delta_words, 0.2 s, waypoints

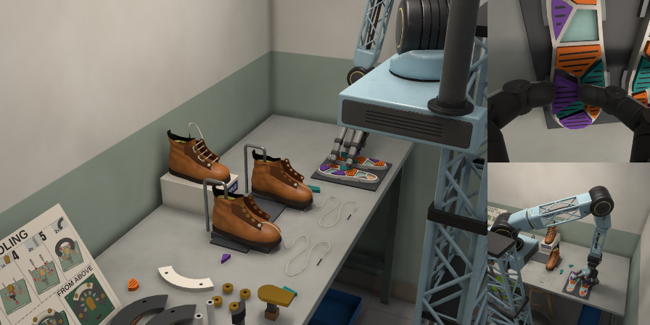R 369 899 1835, -3 100 -5, -57 -6 -82, 23, tips 0 -26 158, 30 112 167, 0 20 160, -30 112 167. Camera 945, -1 45 89, 100 3 0

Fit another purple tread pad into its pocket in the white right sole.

R right 2 down 6 away 1 ccw 1 close 15t500502499i500500500m500496498r500500501
